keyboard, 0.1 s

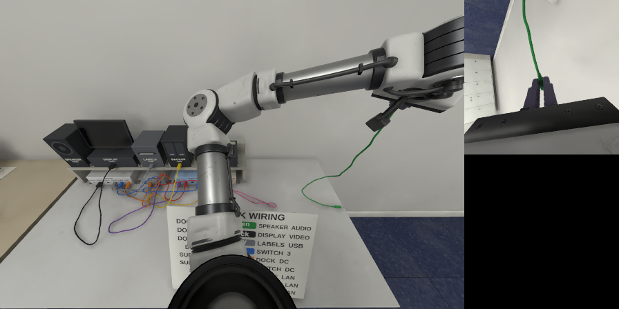R 402 162 356, 59 55 59, -71 0 71, 9. Base. Head 0 43. Camera 671, 0 68 73, 100 0 0

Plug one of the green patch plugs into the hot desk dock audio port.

> a1 r25 s1 i2 e1 l2 x9
